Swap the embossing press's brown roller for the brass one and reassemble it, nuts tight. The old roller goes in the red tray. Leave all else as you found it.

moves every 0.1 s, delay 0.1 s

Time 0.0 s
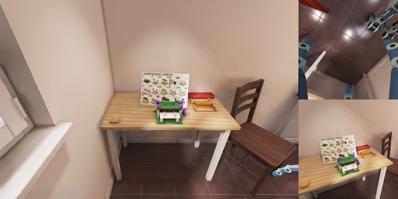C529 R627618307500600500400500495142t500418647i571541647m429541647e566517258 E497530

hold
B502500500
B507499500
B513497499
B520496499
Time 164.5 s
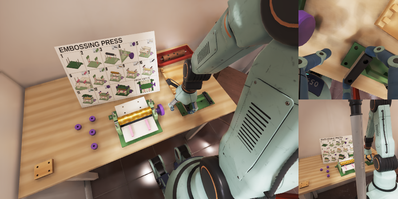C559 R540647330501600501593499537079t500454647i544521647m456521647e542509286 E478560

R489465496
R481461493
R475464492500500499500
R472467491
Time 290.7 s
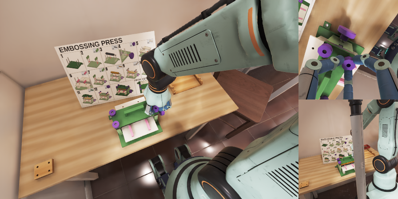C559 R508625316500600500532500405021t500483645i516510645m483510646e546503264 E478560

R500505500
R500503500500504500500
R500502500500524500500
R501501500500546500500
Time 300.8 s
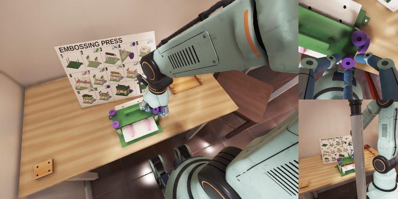C559 R508626315500600500594500533035t500475646i522513646m477512646e546503265 E478560

R500500500500442500500t500500501i501500501
R500500500500442500500
R500500500500442500500
R500500500500442500500
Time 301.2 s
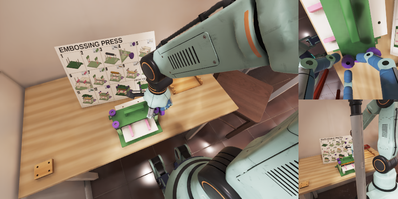C559 R508626315501600500534500594037t500474647i523513647m477513646e546503265 E478560

R500500500500443500500
R500500500500442500500
R500501500500442500500
R499501499500442500500i506499501
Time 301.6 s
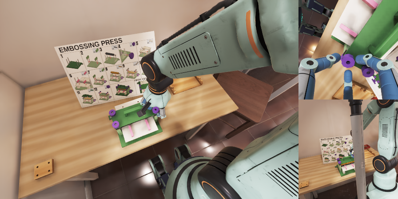C559 R508626315500600501449500586034t500474647i518514646m477513646e546503264 E478560

R499500500500441499500
R500500500500443499500
R500500500500442500500
R500500500500442500500
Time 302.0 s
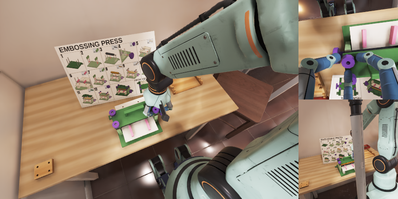C559 R508626315500600500401500516037t500474647i523513647m477513646e546503265 E478560

R500500500500443500500
R500500500500442500500
R500500500500442500500
R500501500500442500500
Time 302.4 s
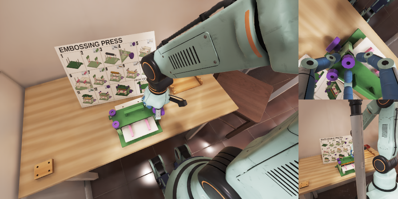C559 R508626315500600500425500434037t500474647i523513647m477513646e546503265 E478560

R500503499500442500500t500506500i494497500m504502501
R499504499501443500500i490495500
R500503500501446500500t500506500i495498500
R500502500500466500500t500506500i495497500m504498500
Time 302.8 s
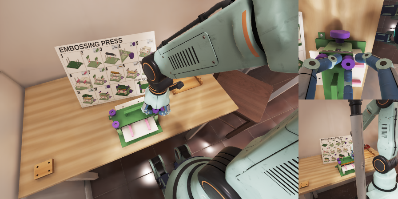C559 R508627315500600500502500400028t500478647i519511647m480511647e546503265 E478560

R500501500500488500500t500501499i500500499m504497500
Rt500502499i498498499m501499500
Rt500507497i491494496m507497497
Rt500512496i487492494m512494494
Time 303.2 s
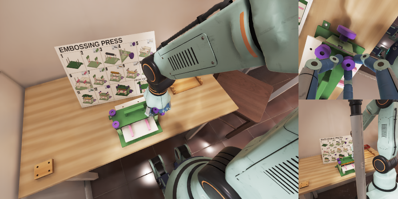C559 R508627315500600500533500405024t500480647i517510647m482510647e546503266 E478560

hold
R500500500500504500500t500510495
R500500500500524500500
R500500500500546500500i488492493m511494494
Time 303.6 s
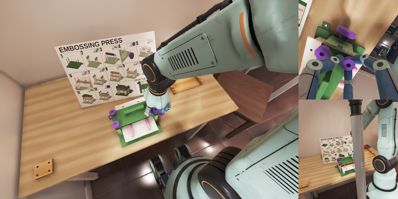C559 R508627315500600500526500403022t500482647i516510647m483510646e545503266 E478560

R500500500500556500500t500511496i487491493m512493494
R500500500500558500500t500512495i485491492m514493493
R500500500500558500500t500513494i483490491m515492492
R500500500500558500500i483490490
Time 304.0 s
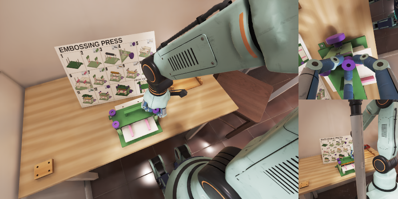C559 R508627315500600501445500416021t500482647i516509647m485511646e545503266 E478560

R500500500499558500500t500514493i482491490m513489491
R500500500499558500500
R500500500500558500500
R500500500500559500500
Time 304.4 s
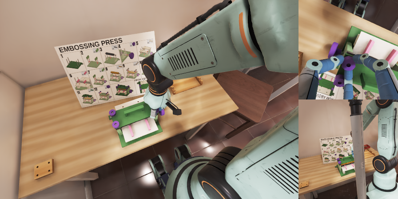C559 R508627315500600500401500489021t500482646i516509647m484510646e545503266 E478560

R499500500500558500500
R499500500500558500500
R500500500500559500500
R500500500500558500500
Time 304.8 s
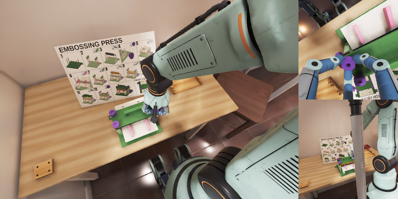C559 R508628315500600500428500570021t500482647i516509647m484509646e545503266 E478560

R500500500500558500500
R500500501500559500500
R499500501500558500500
R500500500500557500500
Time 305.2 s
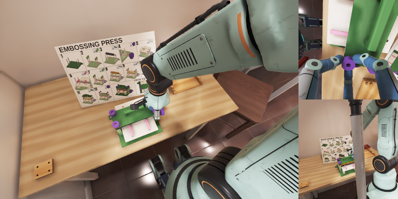C559 R508628315500600500508500600021t500481647i516509647m484509646e545503266 E478560

R500500500500558500500
R500500501500558500500
R500499501500557500500
R500500500500559500500
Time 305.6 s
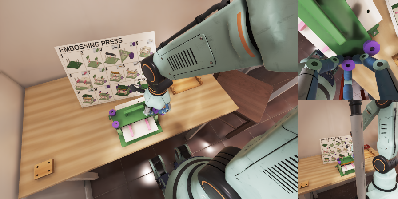C559 R508628315500600500582500558021t500481646i516509646m484509646e545503266 E478560

R500500500500559500500
R500499500500559500500
R500500500500558499500
R500500500500554499500t500510495i486493493m511494494
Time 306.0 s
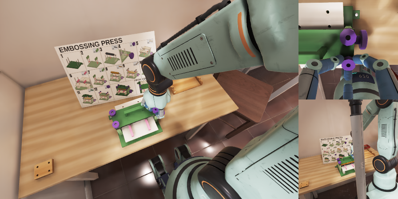C559 R508628315500600500596500473021t500482646i516509646m484509646e545503266 E478560

R500499500500534500500t500503499i495498498m504498498
R501499500500513500500t500499500i501500500m499500500
Rt500497500i503501500m497501500
R500498500500495500500t500495500i504502500m496502500
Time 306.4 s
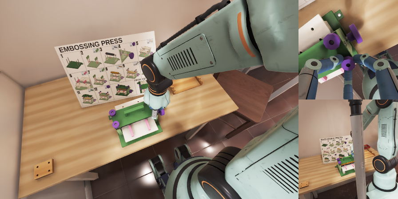C559 R508628315500600500577500436025t500480647i517510647m482510646e545503266 E478560

R500497500500474500500t500494500i506504500m494504500
R500496500500453500500m497502500
R500497500500443500500i503502500
R500499500500441500500
